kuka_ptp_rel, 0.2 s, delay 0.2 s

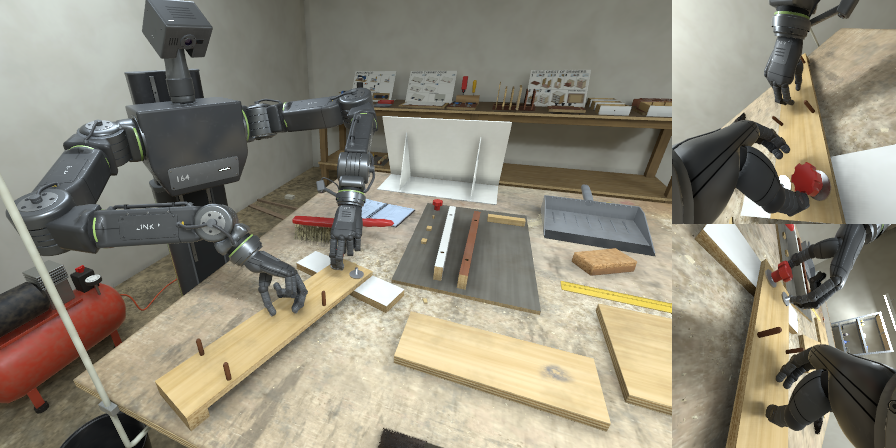R joints 75 31 -84 92 53 -49 -4, 614 -45 45, 42 -18 -89, 42 91 1, 28, tips 12 19 104, 20 60 105, 6 60 105, -8 34 56, -18 33 50. L joints 103 42 -116 94 101 -35 -3, 572 127 68, -1 0 -100, -64 77 0, 51, tips 14 -6 104, 20 -69 106, 6 -69 106, -9 -34 56, -18 -33 50. Torso joints 598. Base. Camera 1089 -268 476, -72 53 -45, 61 79 -3

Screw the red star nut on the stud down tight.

R: PTP_REL {A1 0.01, A2 0.06, A3 0.01, A4 0.13, A5 -0.05, A6 -0.04, A7 0.07}
R: GRIP(34.9)
L: PTP_REL {A1 0.44, A2 -1.11, A3 -0.45, A4 1.00, A5 -1.78, A6 0.55, A7 3.12}
L: GRIP(42.7)
L: SET_thumb({thumb_x 0.5, thumb_y -3.4, thumb_z -0.6})
